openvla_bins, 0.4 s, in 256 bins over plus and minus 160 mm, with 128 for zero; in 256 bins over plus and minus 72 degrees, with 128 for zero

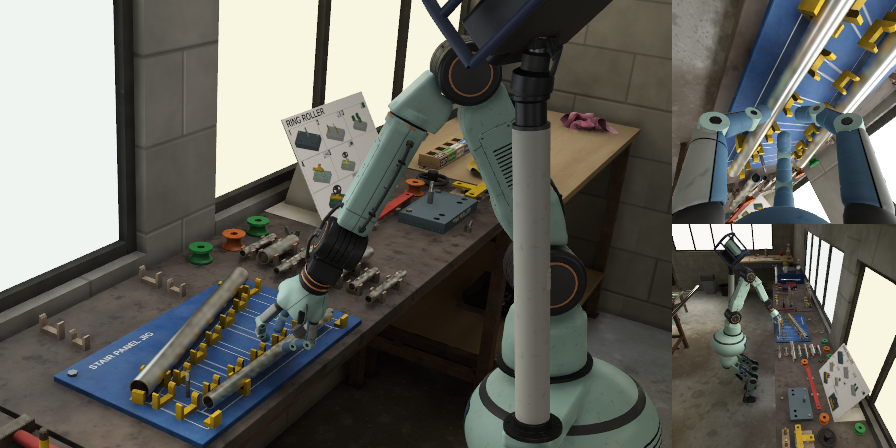R -108 205 1616, -46 69 57, -72 -66 21, 31, tips 0 -25 145, 20 11 144, -19 11 144. Base. Camera 1707, 7 -92 -38

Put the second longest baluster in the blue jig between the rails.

127 79 170 128 128 128 67 128 122 131 137 132 132 120 134 132 128 128 128
